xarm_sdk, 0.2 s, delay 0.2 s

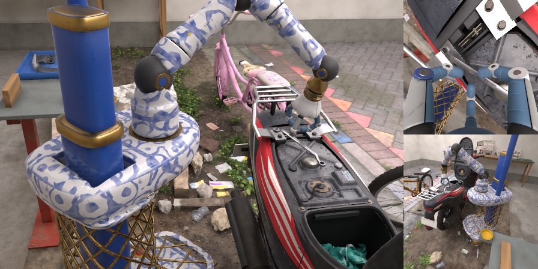R 429 -278 82, 10 29 -95, -32 -89 -31, 30, tips 0 -23 133, 20 11 133, -19 12 133. Base. Camera -671 -775 705, 68 55 -49, 64 -76 3
arm.set_servo_cartesian([428.8, -278.0, 81.7, -162.1, 0.3, -19.8])
arm.set_gripper_position(179)
arm.move_thumb(0.0, -23.2, 132.5)
arm.move_index(20.0, 11.1, 132.7)
arm.move_middle(-19.4, 11.8, 132.5)
base.move(0.0, 0.0, 0.0)

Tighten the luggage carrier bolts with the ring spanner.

arm.set_servo_cartesian([433.2, -263.7, 82.3, -159.1, 0.5, -20.5])
arm.set_gripper_position(180)
arm.move_thumb(0.0, -23.2, 132.4)
arm.move_index(20.1, 11.1, 132.7)
arm.move_middle(-19.6, 11.3, 132.8)
